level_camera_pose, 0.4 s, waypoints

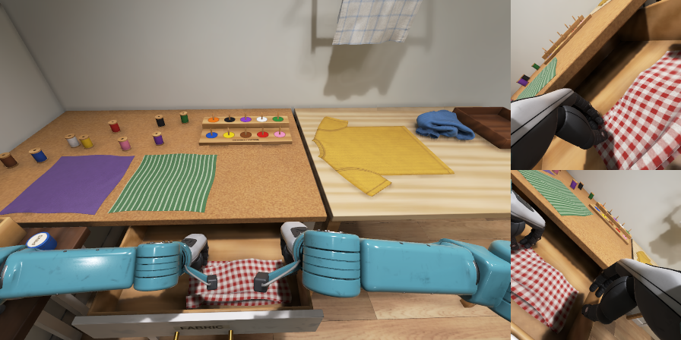R 72 457 243, 0 100 0, -4 0 100, 26, tips 15 26 124, 21 67 125, 4 67 125. L -138 555 278, 1 100 -4, -5 -4 -100, 11, tips 15 -35 124, 21 -61 126, 4 -60 126. Base. Head 0 40. Camera 1259, 0 64 76, 100 0 0
R518614311500600500496500600026t500500500i500500500m500500500 L465639320501600496495496400011t500500500i500500500m500500500 B500500500 E500500

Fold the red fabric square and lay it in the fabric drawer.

L465637320500600496495496400013t500501500i501499499m500500499
